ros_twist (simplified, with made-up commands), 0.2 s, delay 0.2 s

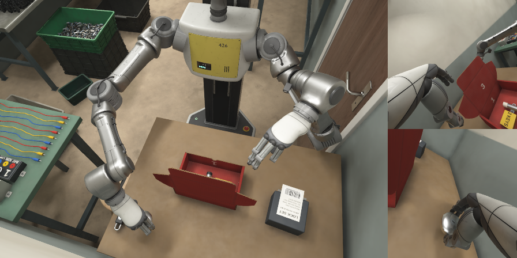R 815 -90 925, 0 -1 -100, 52 85 -1, 58, tips 13 19 134, 25 97 138, 6 89 135, -11 47 60. L 589 263 1170, 33 -21 -92, -78 48 -39, 85, tips 10 0 134, 25 -102 135, 7 -102 136, -11 -43 71. Base. Camera 925 203 1808, -49 -21 -84, -28 96 -7

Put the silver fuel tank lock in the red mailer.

right_twist: {linear: {x: -0.174, y: -0.136, z: 0.059}, angular: {x: 0.01, y: 0.00, z: -0.49}}
right_gripper: {position: 0.042}
right_thumb: {thumb_x: 0.000, thumb_y: 0.000, thumb_z: 0.000}
right_index: {index_x: 0.000, index_y: 0.000, index_z: 0.000}
right_middle: {middle_x: 0.000, middle_y: 0.000, middle_z: 0.000}
right_ring: {ring_x: 0.000, ring_y: 0.000, ring_z: 0.000}
left_twist: {linear: {x: 0.000, y: -0.002, z: 0.001}, angular: {x: 0.00, y: 0.00, z: 0.00}}
left_gripper: {position: 0.085}
left_thumb: {thumb_x: 0.000, thumb_y: 0.000, thumb_z: 0.000}
left_index: {index_x: 0.000, index_y: 0.000, index_z: 0.000}
left_middle: {middle_x: 0.000, middle_y: 0.000, middle_z: 0.000}
left_ring: {ring_x: 0.000, ring_y: 0.000, ring_z: 0.000}
cmd_vel: {linear: {x: 0.000, y: 0.000}, angular: {z: 0.00}}
